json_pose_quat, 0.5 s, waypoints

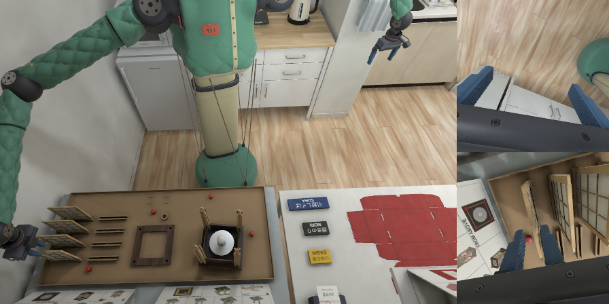R 679 -850 193, 1 0 -100, -98 22 -1, 24. L 149 846 317, 0 0 -100, 0 -100 0, 110. Base. Camera 1086 -187 1146, -56 11 -82, 24 97 -3
{"right": {"position": [0.679, -0.850, 0.193], "rotation": [0.002, -0.626, 0.780, -0.001], "gripper": 0.024}, "left": {"position": [0.149, 0.846, 0.317], "rotation": [0.001, 1.000, 0.000, -0.001], "gripper": 0.110}, "base": [0.000, 0.000, 0.000]}

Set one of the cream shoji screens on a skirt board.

{"right": {"position": [0.679, -0.848, 0.159], "rotation": [-0.001, -0.623, 0.782, 0.000]}, "base": [0.000, 0.000, 0.001]}
